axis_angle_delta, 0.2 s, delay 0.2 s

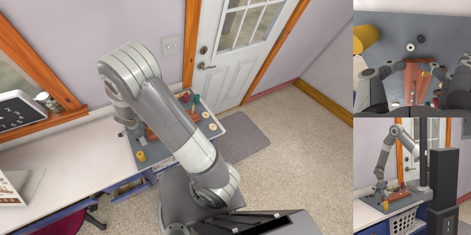R 457 242 854, 8 -12 -99, 98 17 5, 27, tips 0 -26 158, 30 122 159, 0 24 160, -30 125 157. Base. Head -15 56. Camera 9 140 1662, 55 -14 -82, -25 -97 0

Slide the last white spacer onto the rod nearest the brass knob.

position: -0.4 1.8 -3.1; rotation: -0.22 -0.14 -0.97 4.0; gripper: 2.7; thumb: 0.0 0.0 0.0; index: 0.0 0.3 -0.3; middle: 0.0 0.0 0.0; ring: 0.0 -0.1 0.1
head: 0.1 0.0
